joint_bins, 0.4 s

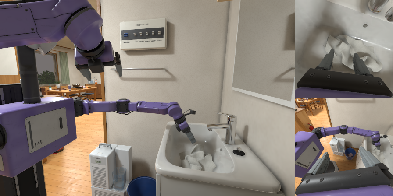R joints 154 29 44 76 50 -101 129, 450 -55 1207, -23 83 -50, 93 33 12, 94. L joints 89 32 93 44 55 71 3, 778 349 825, 54 8 -84, 14 -99 0, 60. Torso joints 584. Camera 705 -500 1203, -23 96 -16, 97 23 0

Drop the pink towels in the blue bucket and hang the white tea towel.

128 128 128 128 128 128 128 255 108 106 133 89 138 100 121 162 128
